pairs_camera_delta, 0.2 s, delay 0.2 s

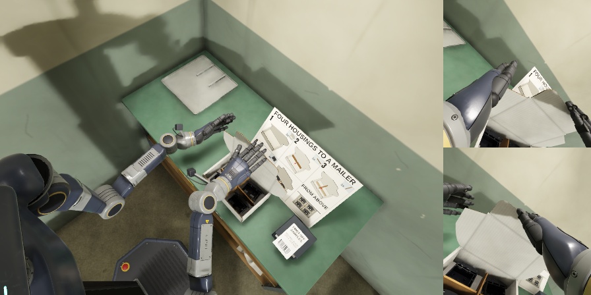R 78 66 942, 39 0 92, 57 -78 -25, 29, tips 55 104 75, 26 142 99, 4 153 102, -18 144 98, -40 123 85. L 29 -44 1015, 93 34 -12, -35 80 -48, 28, tips 56 -104 74, 27 -143 97, 5 -150 106, -17 -145 98, -40 -121 88. Base. Camera 1906, 2 -46 -89

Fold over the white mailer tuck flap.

R: position x=-22 y=+24 z=+5 rotation rx=+0.8 ry=+0.6 rz=-0.5 grip=+1 thumb thumb_x=+0 thumb_y=+0 thumb_z=+0 index index_x=+1 index_y=+3 index_z=-4 middle middle_x=+0 middle_y=+0 middle_z=+0 ring ring_x=+0 ring_y=+0 ring_z=+0 | L: position x=+0 y=+0 z=+0 thumb thumb_x=+0 thumb_y=+0 thumb_z=+0 index index_x=+0 index_y=+0 index_z=+0 middle middle_x=+0 middle_y=-3 middle_z=-4 ring ring_x=+0 ring_y=+0 ring_z=+0 little little_x=+0 little_y=-2 little_z=-3 | base forward=+0 left=+0 turn_left=+0.0
